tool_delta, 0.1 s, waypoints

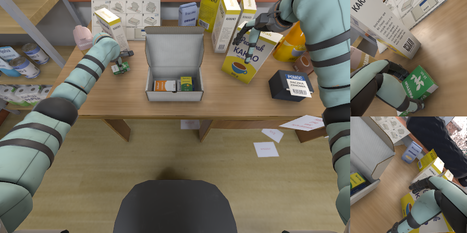R 218 277 394, -10 99 -6, -10 5 99, 81, tips 12 -12 103, 18 90 104, 4 90 105. L -284 479 544, 0 100 0, 45 0 -89, 47, tips 12 -9 105, 18 -68 105, 3 -69 105. Base. Head 0 48. Camera 1250, 0 88 47, 100 0 0

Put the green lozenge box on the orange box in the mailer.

R500500501t500500501i500500500m500500500 L498504480500500499485t500488499i500507499m500504499 B500500500 E503499
